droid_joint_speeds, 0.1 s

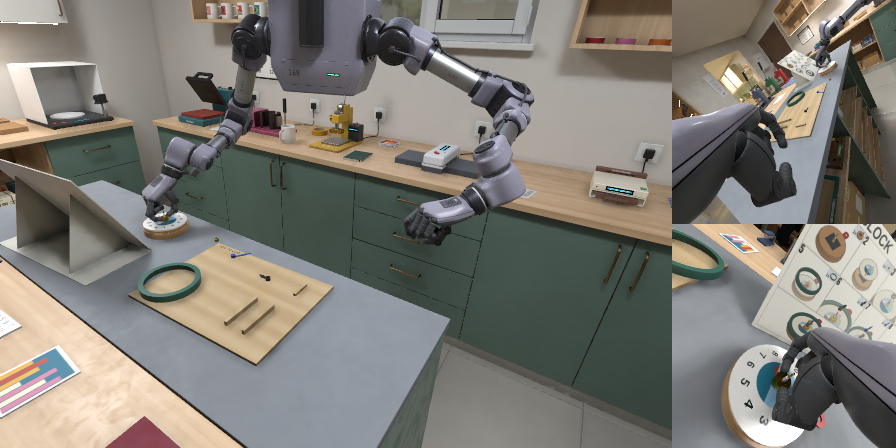R joints -28 27 114 0 -53 41, 338 -412 919, 0 1 -100, 93 -37 0, 9, tips 14 29 108, 22 62 110, 5 44 64, -12 42 57, -27 39 52. L joints -17 67 103 120 -52 -78, 379 381 1023, 14 -31 -94, -40 85 -34, 10, tips 15 -29 108, 22 -64 109, 5 -44 74, -11 -40 66, -27 -38 59. Torso joints 775. Base. Camera 1157 434 1453, -84 -28 -46, -33 94 2

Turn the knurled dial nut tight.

[0.54, -0.87, -0.29, -1.32, -1.17, 1.48, 1.00, 0.000, 0.000, 0.000, 0.000, 0.000, 0.000, 0.000, 0.000, 0.000, -0.001, 0.015, 0.000, 0.000, 0.000, 0.000, 0.00, 0.01, -0.01, 0.01, 0.00, 0.00, 0.90, 0.000, 0.000, 0.000, 0.000, 0.000, 0.000, 0.000, 0.000, 0.000, 0.000, 0.000, 0.000, 0.000, 0.000, 0.000, 0.000, 0.000, 0.000, 0.00]
